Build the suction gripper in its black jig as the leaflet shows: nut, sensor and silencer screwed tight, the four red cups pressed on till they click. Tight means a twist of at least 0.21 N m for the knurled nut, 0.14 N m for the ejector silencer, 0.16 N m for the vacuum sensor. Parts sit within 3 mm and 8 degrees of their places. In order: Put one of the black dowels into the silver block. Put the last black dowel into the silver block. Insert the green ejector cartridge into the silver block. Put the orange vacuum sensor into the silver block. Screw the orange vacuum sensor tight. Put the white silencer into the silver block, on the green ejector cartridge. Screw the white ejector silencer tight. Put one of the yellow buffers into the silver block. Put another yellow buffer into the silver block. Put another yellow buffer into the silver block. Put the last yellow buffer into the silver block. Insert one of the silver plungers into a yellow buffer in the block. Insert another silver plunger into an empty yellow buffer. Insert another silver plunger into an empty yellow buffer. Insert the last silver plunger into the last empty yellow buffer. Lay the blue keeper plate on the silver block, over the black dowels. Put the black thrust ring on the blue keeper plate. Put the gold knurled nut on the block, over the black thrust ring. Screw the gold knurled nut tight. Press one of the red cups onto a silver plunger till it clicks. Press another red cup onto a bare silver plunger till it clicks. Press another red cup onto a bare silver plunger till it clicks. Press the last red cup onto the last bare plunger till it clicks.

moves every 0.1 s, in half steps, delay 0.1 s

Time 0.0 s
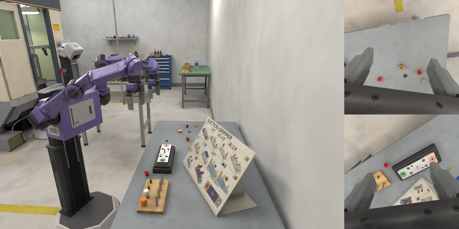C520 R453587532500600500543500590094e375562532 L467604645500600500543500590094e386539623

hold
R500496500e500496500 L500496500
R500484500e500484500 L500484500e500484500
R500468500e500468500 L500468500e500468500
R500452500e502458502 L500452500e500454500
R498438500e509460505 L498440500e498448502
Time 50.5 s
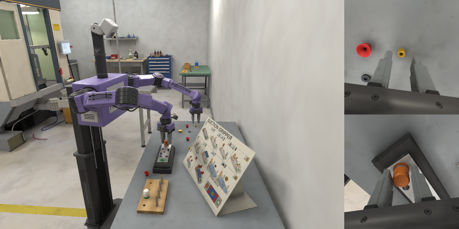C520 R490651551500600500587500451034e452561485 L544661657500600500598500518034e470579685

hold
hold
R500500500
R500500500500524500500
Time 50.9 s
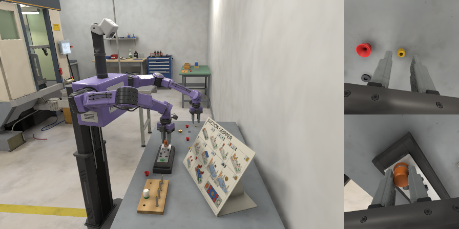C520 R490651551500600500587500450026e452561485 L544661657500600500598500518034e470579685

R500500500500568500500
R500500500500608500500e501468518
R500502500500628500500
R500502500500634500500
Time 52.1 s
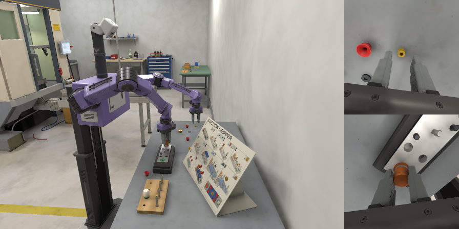C520 R490651551500600500414500449026e451541502 L544661657500600500598500518034e470579685

R500502500498634500500
R500502500500634500500
R500502500500634500500
R500502500500608500500
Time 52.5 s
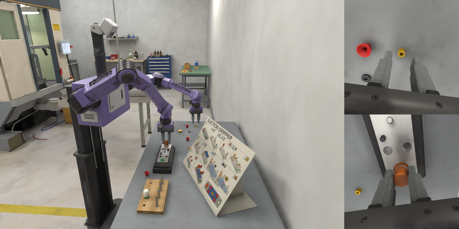C520 R490651551500600500404500529026e448535512 L544661657500600500598500518034e470579685

R500502500500564500500
R500500500500526500500
hold
hold
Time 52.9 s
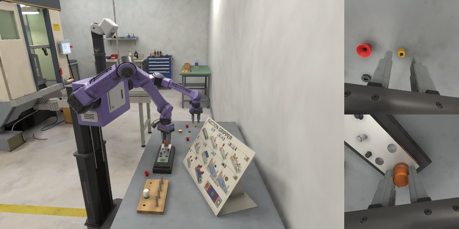C520 R490651551500600500423500563026e447533516 L544661657500600500598500518034e470579685

hold
R500500500500498500510
R500500500500498502507e503504491
Re503504491
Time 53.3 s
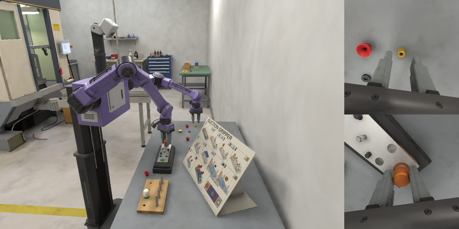C520 R490651551500600500422500563033e447533516 L544661657500600500598500518034e470579685

hold
R500500500500476500500
R498500500500432500500
R498500500500392500500
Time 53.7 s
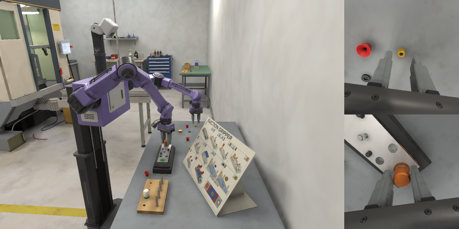C520 R490651551500600500414500551033e448534514 L544661657500600500598500518034e470579685

R500500498500372500500
R500500498500366500500e515536437
R500500500502366498500
R500500500502366498500
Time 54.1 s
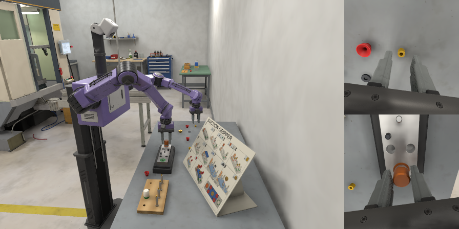C520 R490651551500600500404500473033e451540503 L544661657500600500598500518034e470579685

R500502500500366500500
R500500500500366500500
R500500500500366500500e505546455
R500500500502368500500
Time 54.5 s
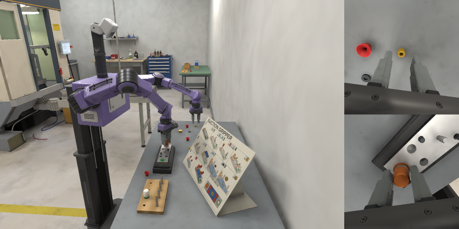C520 R490651551500600500454500411033e452547495 L544661657500600500598500518034e470579685

R500500500500368500500
R500500500500366500500e503544465
R500500500500366500500
R500500500502366500500
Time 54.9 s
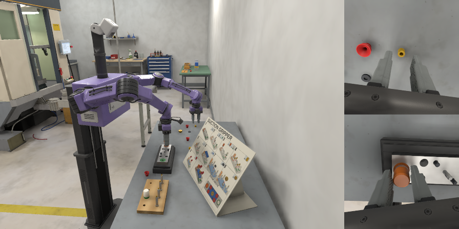C520 R490651551500600500534500406033e453555488 L544661657500600500598500518034e470579685

R500502500502366500500e498542472
R500500500502390500500
R498500500500434500500
hold
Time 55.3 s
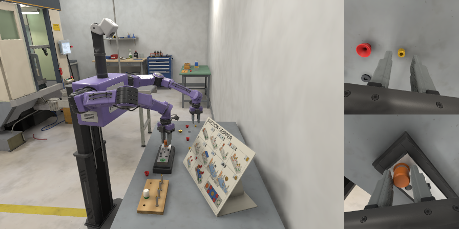C520 R490651551500600500586500449033e452561485 L544661657500600500598500518034e470579685

hold
R500500500500502500481
hold
hold
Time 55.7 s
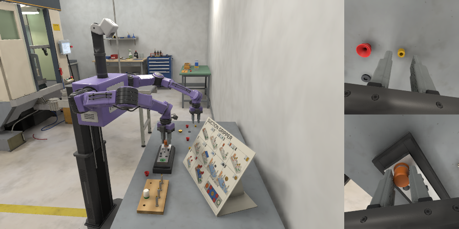C520 R490652551500600500587500450026e452561485 L544661657500600500598500518034e470579685

hold
R500500500500524500500
R500500500500568500500e501486510
R500500500500608500500
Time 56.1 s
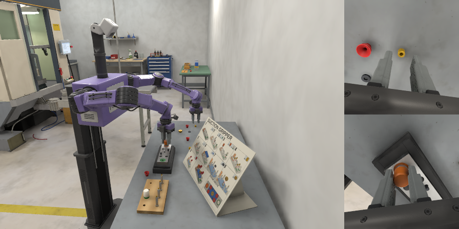C520 R490652551500600500578500438026e453560486 L544661657500600500598500518034e470579685

R500500500500628500500
R500500500500634500500e500458526
R500500500500634500500
R500500500500634500500
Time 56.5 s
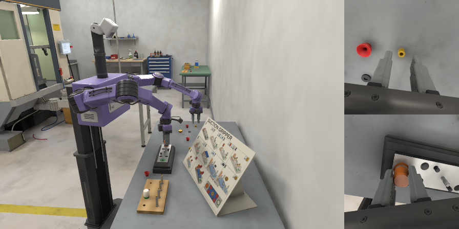C520 R490652551500600500510500400026e452553490 L544661657500600500598500518034e470579685

R500500500500634500500e497458537
R500500500498634500500
R500500500498634500500
R500500500500634500500e493460546
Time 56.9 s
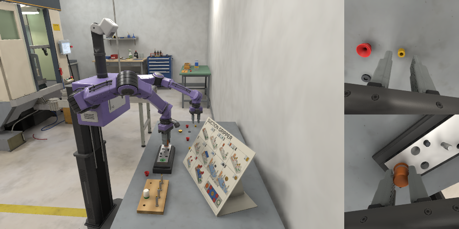C520 R490652551500600500434500425026e452545497 L544661657500600500598500518034e470579685

R500500500500634500500
R500500500500634500500
R500500500500634502500
R500500500500634502500
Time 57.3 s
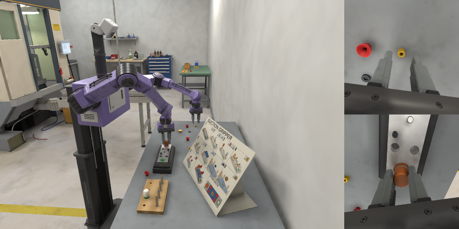C520 R490652551500600500400500498026e450538506 L544661657500600500598500518034e470579685

R500500500500634502500e488472556
R500500500500608500500
R500500500500566500500
hold
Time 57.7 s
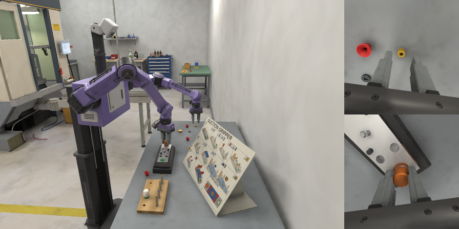C520 R490652551501600500421500561026e448534515 L544661657500600500598500518034e470579685

hold
hold
R500500500500498500510
R500500500500498500508
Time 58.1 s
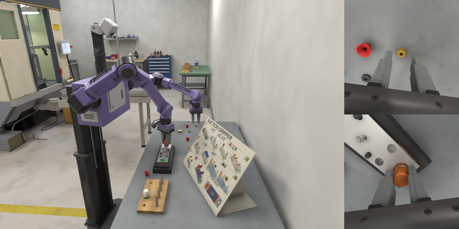C520 R490652551501600500423500563034e448534515 L544661657500600500598500518034e470579685

hold
hold
R500500498500492502500
R500500500500454500500
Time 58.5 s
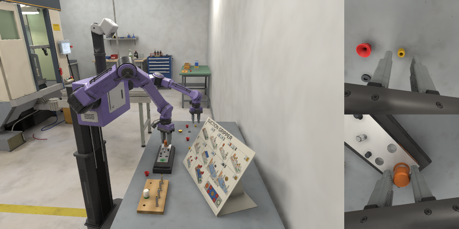C520 R490652551500600500422500562034e448534515 L544661657500600500598500518034e470579685

R500500500500412500500
R500500500500380500500
R500500498500368500500e515536437
R500500498500366500500
